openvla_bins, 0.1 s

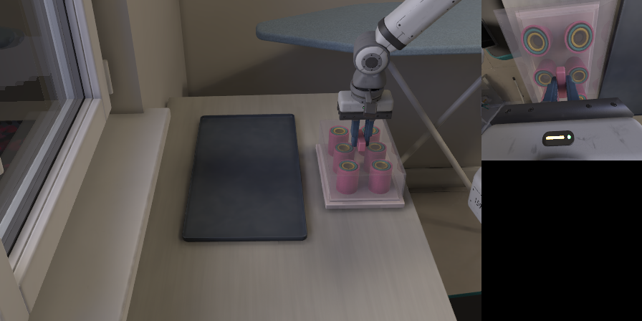R 271 -46 1305, 3 76 64, -100 2 3, 15. Camera 821, -4 -82 -57

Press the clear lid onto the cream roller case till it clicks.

128 129 128 128 128 128 94
